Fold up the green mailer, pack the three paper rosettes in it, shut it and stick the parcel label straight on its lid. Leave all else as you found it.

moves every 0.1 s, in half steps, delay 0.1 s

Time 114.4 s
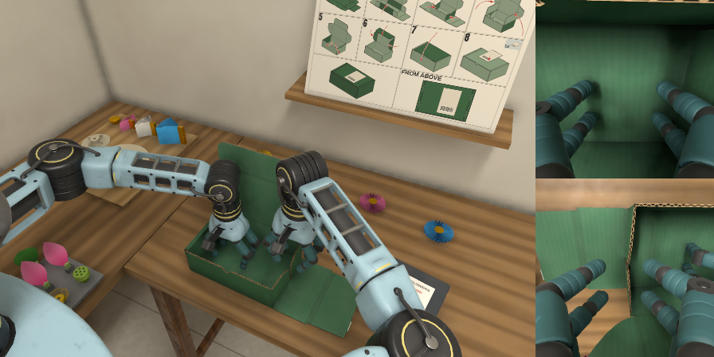C541 R508661374493600502411493545035t519474631i519525631m481526631r481474631e540622304 L473683394500600500411500546059t518538632i519462631m481463631r481538632e398616390

R512494495513502521500 L423498537
R513498494513502521500 L422500538
R516504494513502521500 L423500537
R519516492513500521500 L434500533
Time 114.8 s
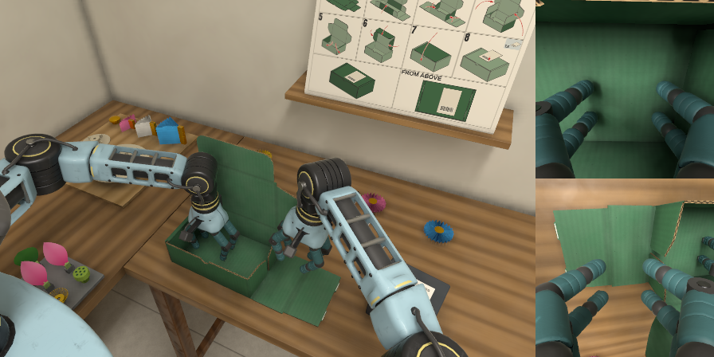C541 R510661373481598510413479545035t519474631i519525631m481526631r481474631e542624298 L460683400500600500411500546059t518538632i519462631m481463631r481538632e386615393

R521530490511500522500 L447500527
R524542488511500522500 L469502516
R524546485511500522500 L492508507
R522542486510500518500 L504516502
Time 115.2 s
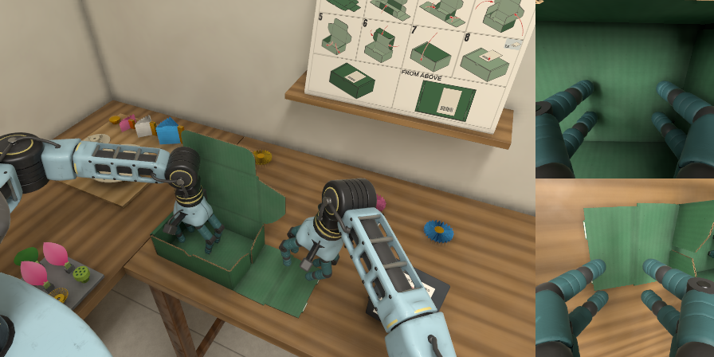C541 R513666372469594516417465543035t519474631i519525631m481526631r481474631e544626290 L452683404500600500411500546060t518538632i519462631m481463631r481538632e377615394

R516534489509500513500 L504524499
R510522494505500509500 L503526500
Lt500498499m500498500r500499499
Lt500497499
